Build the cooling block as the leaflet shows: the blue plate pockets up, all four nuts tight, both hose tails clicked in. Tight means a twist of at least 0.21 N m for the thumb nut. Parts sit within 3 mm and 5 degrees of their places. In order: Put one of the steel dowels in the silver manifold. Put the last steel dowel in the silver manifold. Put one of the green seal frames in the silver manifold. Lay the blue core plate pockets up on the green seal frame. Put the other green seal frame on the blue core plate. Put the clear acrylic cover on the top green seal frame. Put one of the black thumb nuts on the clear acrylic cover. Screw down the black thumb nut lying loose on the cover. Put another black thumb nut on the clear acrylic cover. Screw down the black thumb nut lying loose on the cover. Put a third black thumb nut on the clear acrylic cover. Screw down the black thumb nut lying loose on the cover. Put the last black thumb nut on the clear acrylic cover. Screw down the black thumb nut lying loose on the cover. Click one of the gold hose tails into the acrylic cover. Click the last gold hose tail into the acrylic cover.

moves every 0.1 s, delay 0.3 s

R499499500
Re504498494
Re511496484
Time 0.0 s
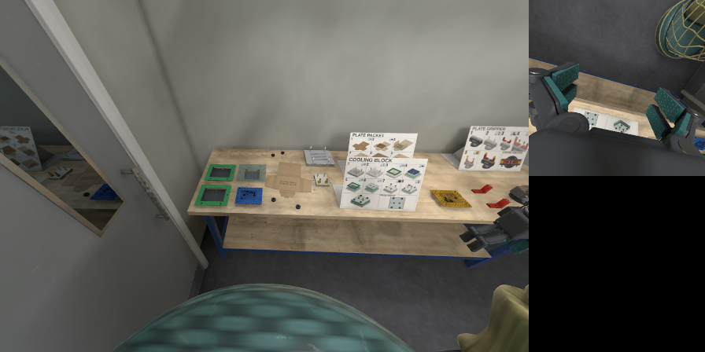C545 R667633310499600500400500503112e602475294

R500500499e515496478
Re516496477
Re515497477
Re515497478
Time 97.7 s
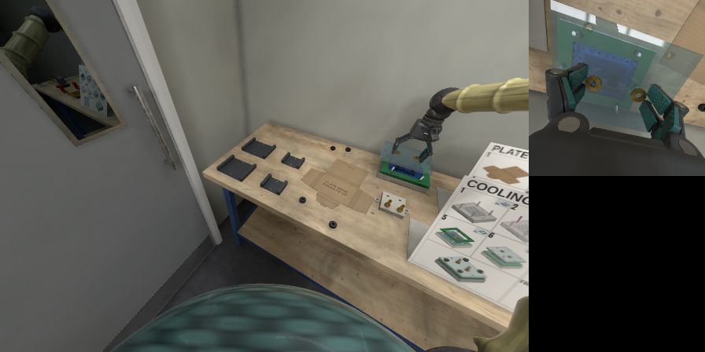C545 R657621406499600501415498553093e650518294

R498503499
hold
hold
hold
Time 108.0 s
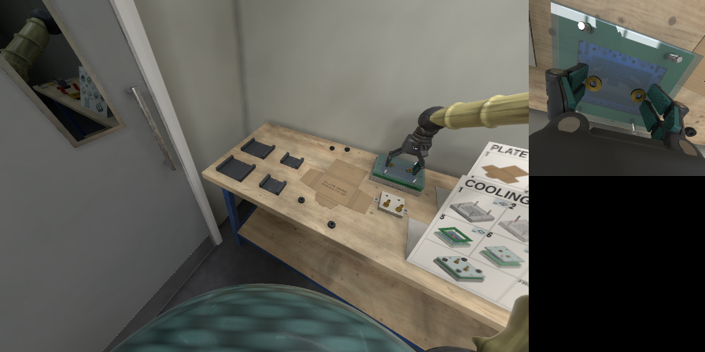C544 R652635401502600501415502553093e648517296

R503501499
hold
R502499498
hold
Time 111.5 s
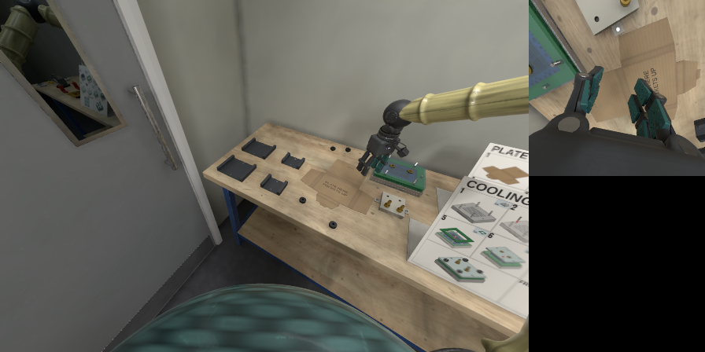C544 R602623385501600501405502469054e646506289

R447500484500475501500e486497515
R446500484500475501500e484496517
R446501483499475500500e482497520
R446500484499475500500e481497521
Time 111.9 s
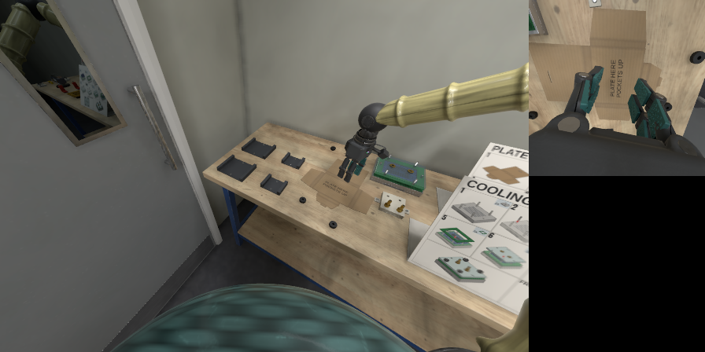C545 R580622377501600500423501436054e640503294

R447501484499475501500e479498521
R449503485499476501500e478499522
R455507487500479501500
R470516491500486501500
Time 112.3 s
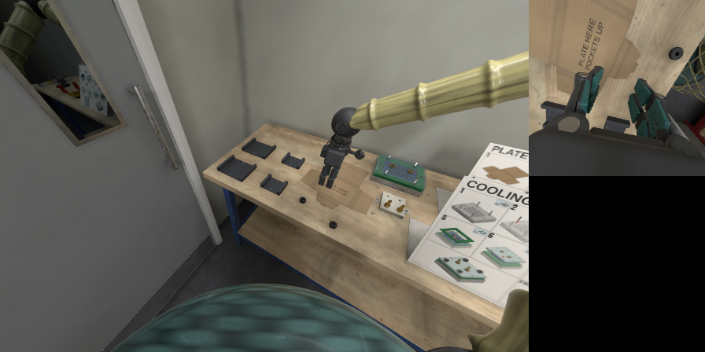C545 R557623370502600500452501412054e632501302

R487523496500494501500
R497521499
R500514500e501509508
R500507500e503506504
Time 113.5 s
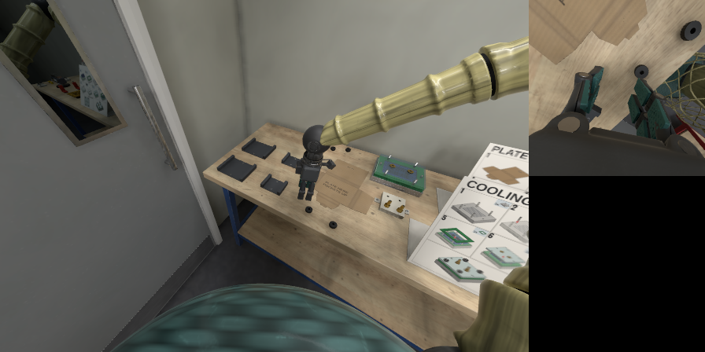C545 R538633364501600500482500402054e621504315

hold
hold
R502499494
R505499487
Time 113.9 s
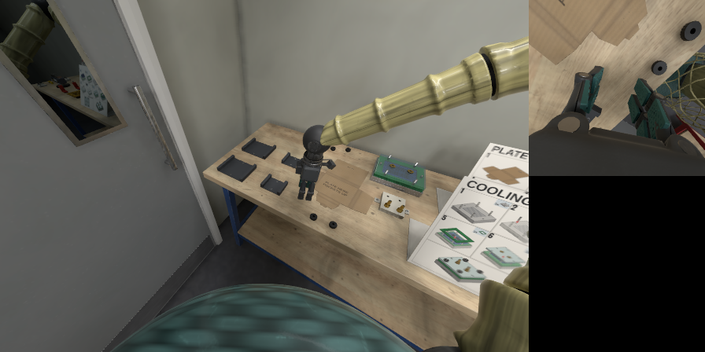C545 R538633364501600500482500402054e621504315

R509499475
R512500467500500501488e517496480
R511508467e516501485
R509517473e509504495
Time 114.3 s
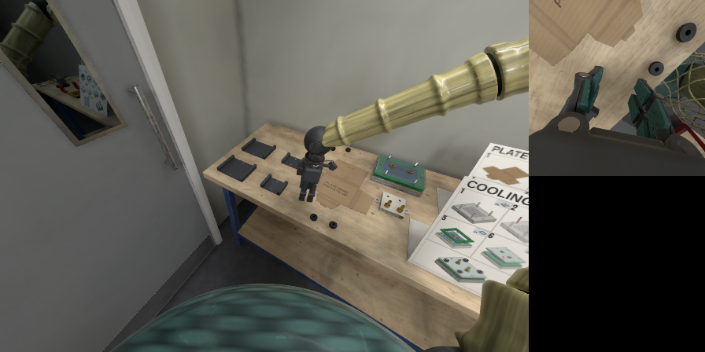C545 R539633362501600500482500402054e622503314

R505524485e500507507
R501525495e495509514
R500519499
R500512500
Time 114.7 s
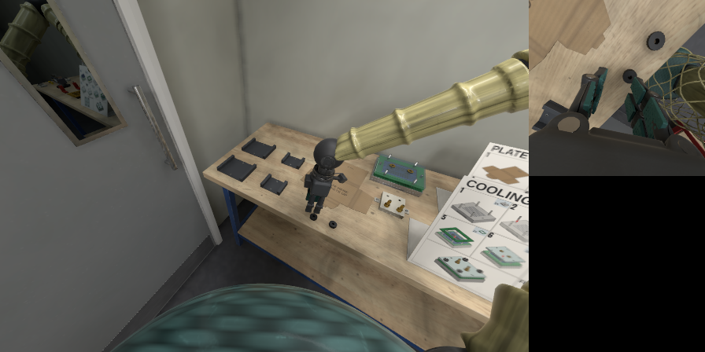C544 R544637349500600500482500402042e627502308

R500508501
hold
hold
R501501502502500500511
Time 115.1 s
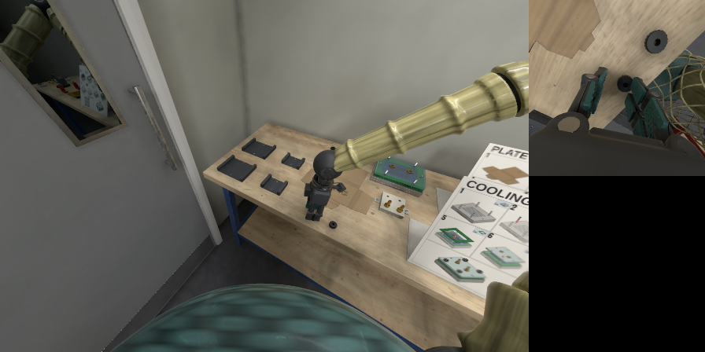C544 R544644347500600499482499402042e626505313

R501494502
R500479501
R500468498501500500489e510488479
R502483490e509494485
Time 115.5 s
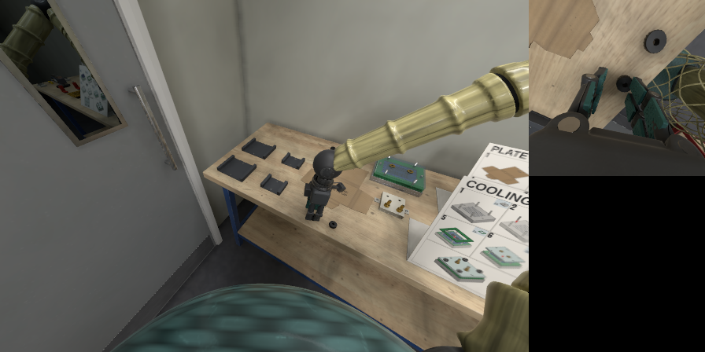C544 R544643347500600498482498402042e626505312

R504508485e503501498
R503522491e497506509
R500524496e494508514
R499518499e494507513
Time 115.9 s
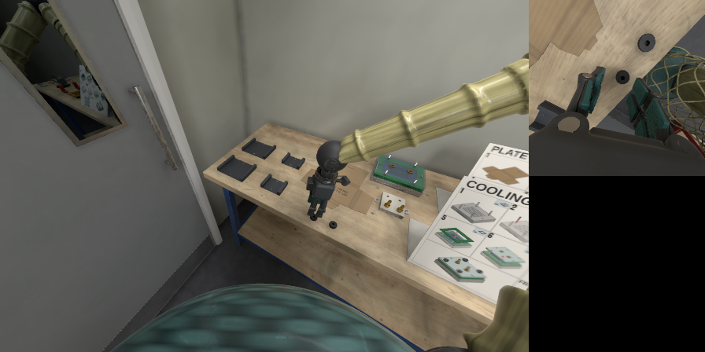C544 R545635346500600500482500402042e629501306

R500511500e496504508
Re499502503
hold
hold
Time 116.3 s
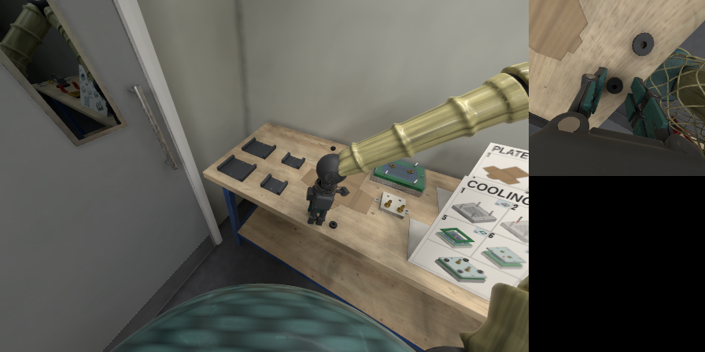C545 R545644343500600500482500402042e627504310

R499500500
hold
R499501500
R499500500
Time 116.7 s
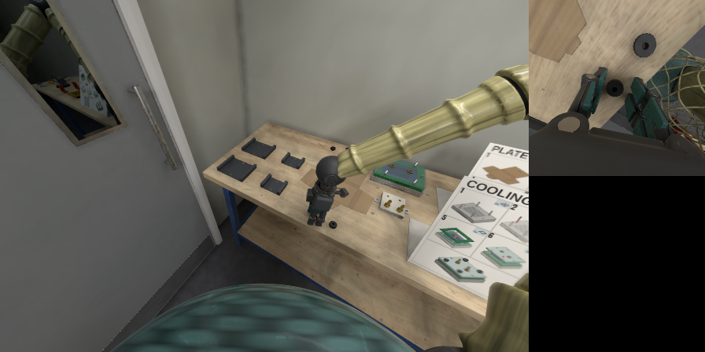C544 R545645343500600500482500402042e627505311

hold
hold
hold
R500500500500500500460
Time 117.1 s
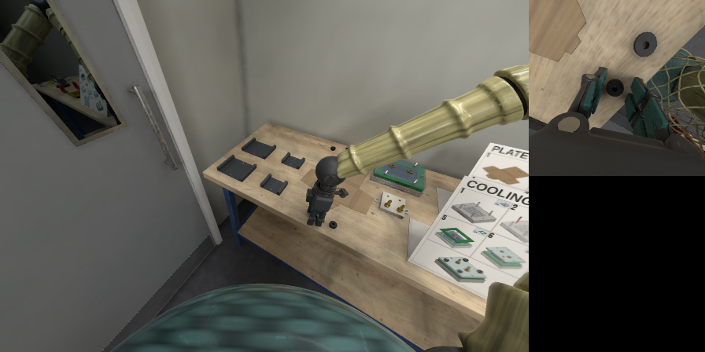C545 R545645343500600500482500402042e627505311

R499500500500500500460
R499500500500500500461
hold
hold
hold
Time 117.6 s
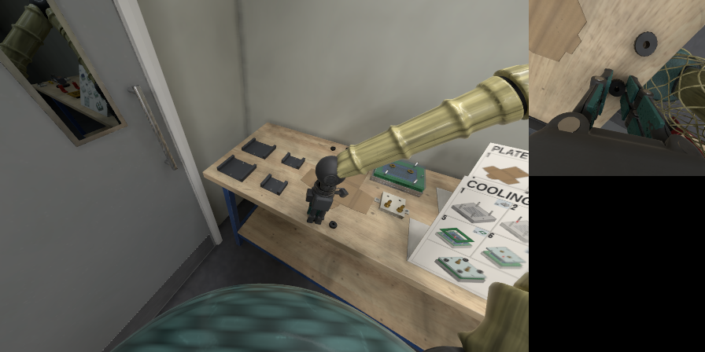C544 R545645343500600500482500402025e627505311

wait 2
R500494500
R500486500
R502473500500499500500e510491481
R505462502500498500500e517490472
R514457508500495500500e524494466
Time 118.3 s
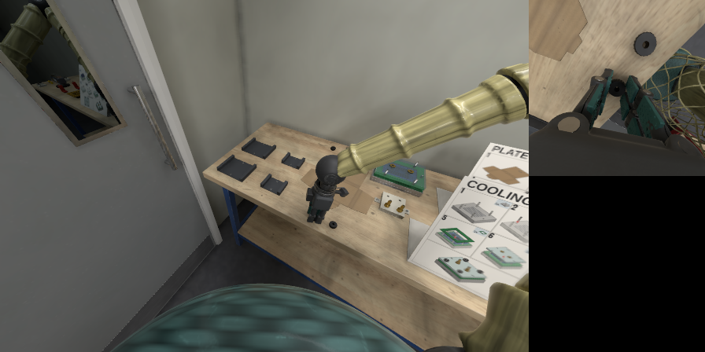C545 R545644343500600500482500402025e627504310

R523459514500491499500e529501465
R533470520499487499500
R541481524499484500500
R545491526500483500500
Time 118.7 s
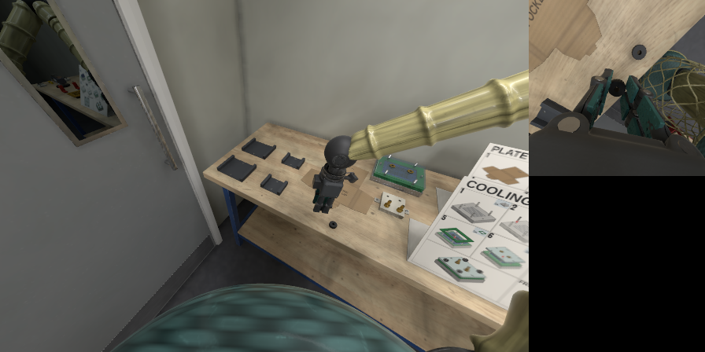C544 R550628345499600500487500401025e634501299

R547497527501482499500e527524483
R547499527501482498500e525525486
R547500527500482499500e520523489
R547500527500482499500e518521490
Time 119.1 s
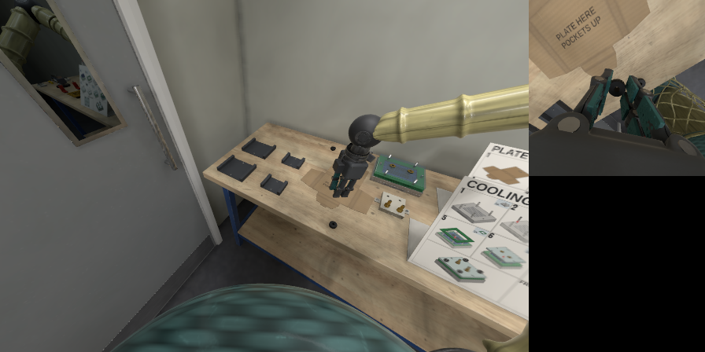C544 R567620356499600500511500401025e648507287

R547500528500482499500e515520492
R547500528501482499500e512518494
R547500527501482499500e511517495
R547500527501482499500e509515497
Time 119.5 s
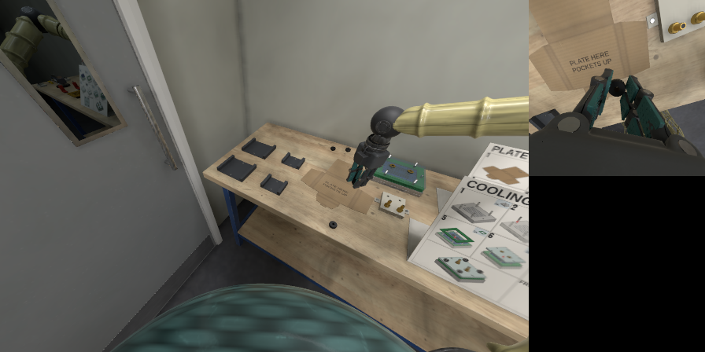C545 R587620367499600499537500407025e658518281

R547500527501482499500e507514500
R547500528501482499500e505513502
R547500527500483498500e503512505
R545500526500483498500
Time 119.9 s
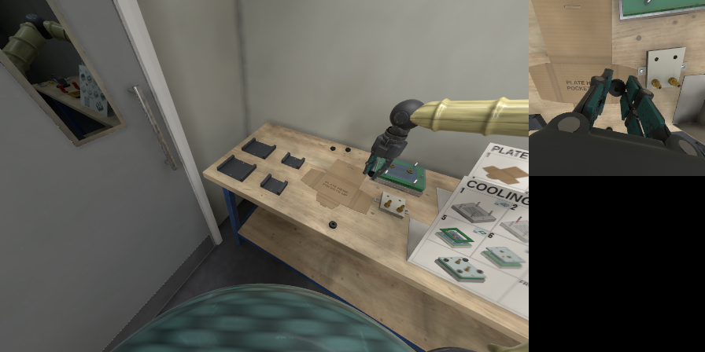C544 R607620379499600500560500420025e663525279

R540500524501484499500
R530505518501488499500
R519512511501493499500
R509513505
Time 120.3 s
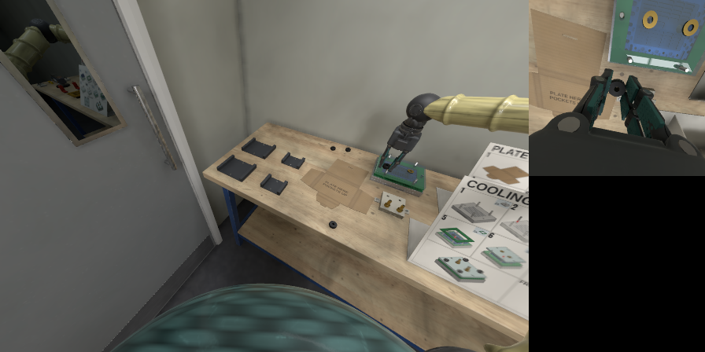C545 R627620390499600499578500438025e665531280

R502510501500499499500
R499505500
hold
hold
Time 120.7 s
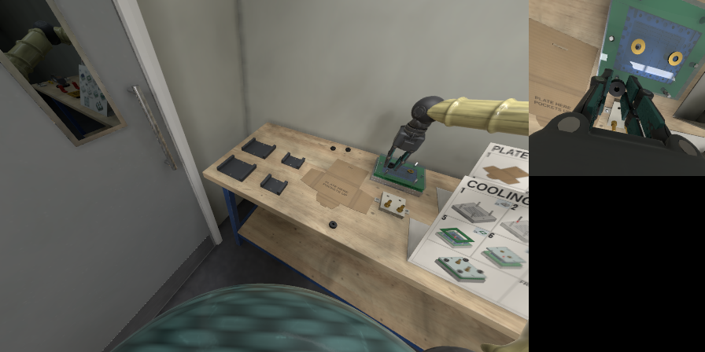C545 R634624394500600500584500445025e665533283

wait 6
R499499499
hold
hold
hold
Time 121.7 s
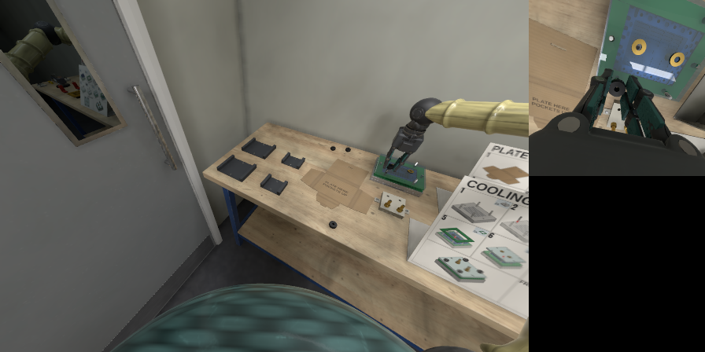C545 R634625395500600500584500445025e665533283

R500500500
R500501500
R499503499
R499504499
R499505500
